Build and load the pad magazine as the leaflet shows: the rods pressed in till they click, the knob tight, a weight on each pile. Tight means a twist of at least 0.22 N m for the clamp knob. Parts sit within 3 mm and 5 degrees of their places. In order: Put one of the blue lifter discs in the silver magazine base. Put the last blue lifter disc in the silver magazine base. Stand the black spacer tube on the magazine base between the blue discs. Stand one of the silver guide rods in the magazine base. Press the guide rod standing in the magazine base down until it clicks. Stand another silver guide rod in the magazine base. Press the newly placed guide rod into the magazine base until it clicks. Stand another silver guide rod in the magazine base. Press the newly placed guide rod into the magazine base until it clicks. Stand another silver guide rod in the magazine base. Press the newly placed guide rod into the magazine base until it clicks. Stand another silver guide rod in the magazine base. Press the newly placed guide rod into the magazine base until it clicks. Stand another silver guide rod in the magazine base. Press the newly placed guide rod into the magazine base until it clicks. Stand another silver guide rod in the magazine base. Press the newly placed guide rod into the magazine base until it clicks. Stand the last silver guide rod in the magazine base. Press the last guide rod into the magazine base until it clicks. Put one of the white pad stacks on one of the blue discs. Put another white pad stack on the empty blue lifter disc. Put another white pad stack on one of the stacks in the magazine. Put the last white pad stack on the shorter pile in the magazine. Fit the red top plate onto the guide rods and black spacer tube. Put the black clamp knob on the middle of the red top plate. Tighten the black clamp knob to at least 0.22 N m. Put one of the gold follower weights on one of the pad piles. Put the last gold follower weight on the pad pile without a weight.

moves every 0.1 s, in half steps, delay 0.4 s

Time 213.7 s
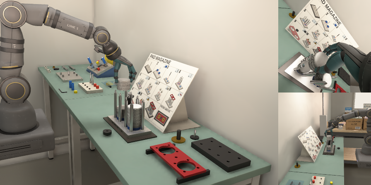C517 R489571540500600500589500546051t513506605i520570606m505569605e395505501

R501500502
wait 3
R500502500502500504500
R500506500505500504500
R500514500
R500522500
R500530500501502502500
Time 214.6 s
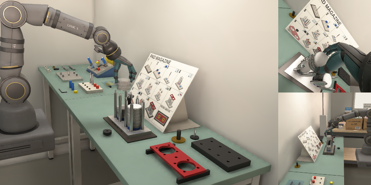C517 R489571540500600500589500546051t513506605i520570606m505569605e395505501

R502538499
R502550499
R502562499500500500500
R500570500
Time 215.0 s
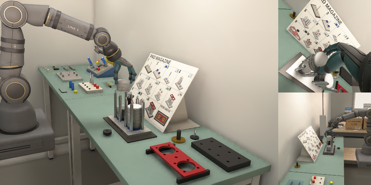C517 R488572540498600502589501546051t513506605i520570606m505569605e395505502

R502570499t501511499i499495499m501495499
R500558500
R502544499
R500524500
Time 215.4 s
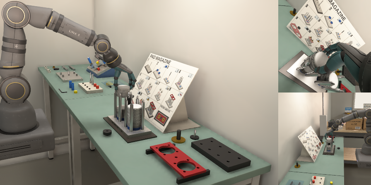C517 R488580540497600502589502545051t513506605i520570606m505569605e398506503

hold
R500504500
hold
hold
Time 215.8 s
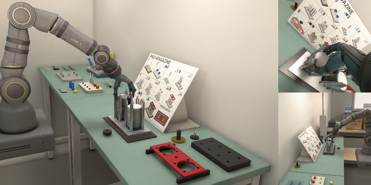C517 R488590540497600502589502545051t513506605i520570605m506570605e401506505

R502500499
Rt500506500i499498500m500497500
Rt499500500i500500501m500500501
Rt500499500i500501500m500501500
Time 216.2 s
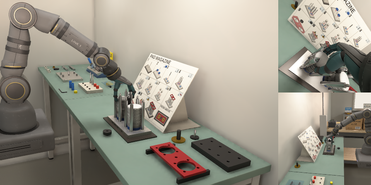C517 R488591540498600502589501545051t513506605i520570605m506570605e402506505

Rt500498500i500501500m500502500
R502490499t500498500i500502499m500502499
R502470499t500497500i500503500m500503500
R502438499500510500500t500493500i500508500m500508500
R500408500500522500500t500495500
R502394492500536500500m499506500
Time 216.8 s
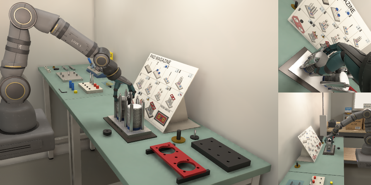C517 R488591540498600502589501545054t513504605i520571605m506571605e402506505

R507396480498544501500i500502500
R515424456497548499500
R523460429497550499500
R530498404497550499500
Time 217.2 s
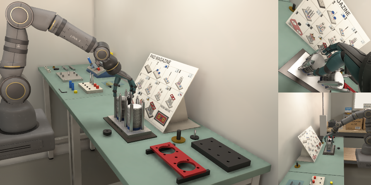C517 R488584540498600502591501542067t513499605i520578605m506578605e398506503

R537524387500550500500
R540538381500548500500
R543544377500548500500
R545546378497548499500
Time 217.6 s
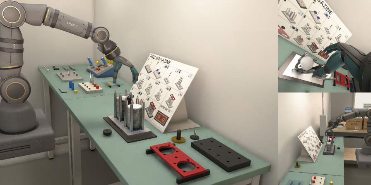C517 R490570534498600502598502517069t513498605i520580605m505580605e394505501

R548546379497548499500
R554546382497548499500
R560546384497548499500
R566546387497548499500
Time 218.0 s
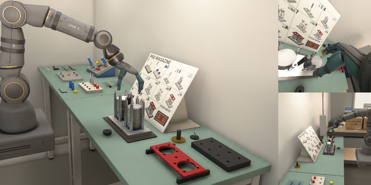C517 R496575516499600502599502490069t513498605i520580605m505580605e396505501

R573546390497548499500
R579546394497548499500
R584544398499548498500
R588544402499548498500
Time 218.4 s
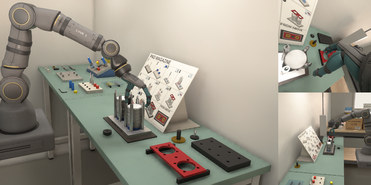C517 R504582496499600502593502463069t513498605i520580605m505580605e406507503

R589546404499548498500
R589548409497548499500
R585550413497546499500
R570552428497542499500
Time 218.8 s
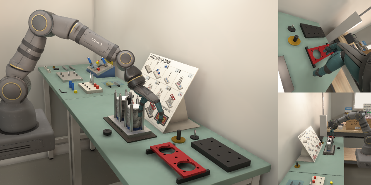C517 R516590479499600501579502439069t513498605i520580605m505580605e422514504

R547554452498534496500
R524544478498524496500
R510528493
hold
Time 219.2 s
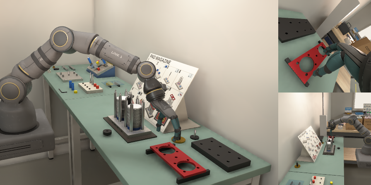C517 R531597463499600501560501420069t513498605i520580605m505580605e440529502

hold
hold
hold
R500516500501500502500t500502500i500498500m500499500
